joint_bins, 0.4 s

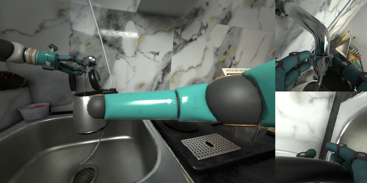R joints 71 15 -68 69 -10 -78 -110, 682 -27 70, 92 -23 -32, -37 -30 -88, 22, tips 0 -18 144, 12 17 146, -12 26 147. L joints 106 47 -127 46 -136 -61 11, 701 132 262, 35 -91 -22, -78 -41 48, 38, tips 0 28 145, 12 -27 146, -12 -27 146. Torso joints 476. Base. Head -13 12. Camera 200 -21 243, 95 -22 -21, -22 -97 0

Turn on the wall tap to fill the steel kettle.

128 128 128 128 128 128 128 10 128 130 127 128 127 127 128 127 127 128 128 128 128 128 128 128 47 128 128 128 128 128 128 128 128 128 128 128 128 128 128 128
